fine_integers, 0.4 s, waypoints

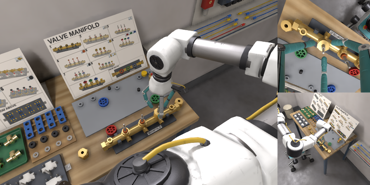R 358 -401 100, 0 0 -100, -15 99 0, 47, tips 0 -31 199, 26 13 200, -25 16 200. Base. Camera 10 -193 769, 55 -20 -81, -38 -92 -3
35804,-40080,10011,-2441,31320,30,4726,0,-3100,19920,2619,1319,19983,-2512,1596,19955,0,0,0

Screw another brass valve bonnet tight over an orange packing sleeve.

36210,-41415,13907,-9097,30061,52,4690,0,-2978,19916,2601,1421,19979,-2659,1546,19956,3,2,1
